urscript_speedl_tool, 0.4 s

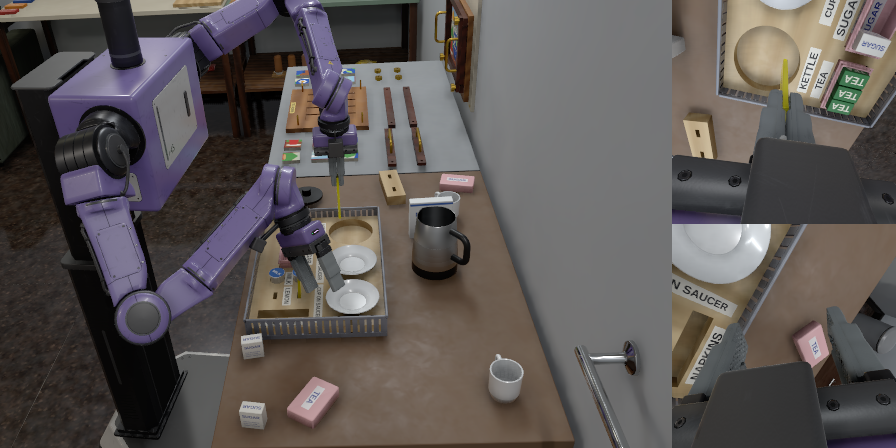R -64 800 992, 36 87 -33, 64 -49 -59, 74. L -34 744 1299, 0 100 0, -100 0 -5, 5. Base. Camera 937, -3 56 83, 100 5 0

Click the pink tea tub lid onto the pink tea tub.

speedl(in_tool([-0.206, 0.072, 0.177, 0.78, 0.13, -0.26]), a=5) # right
rq_move(54) # right
speedl(in_tool([0.190, 0.137, 0.007, 0.00, 0.00, 0.05]), a=5) # left
rq_move(237) # left
set_base([0.000, 0.000, 0.000])
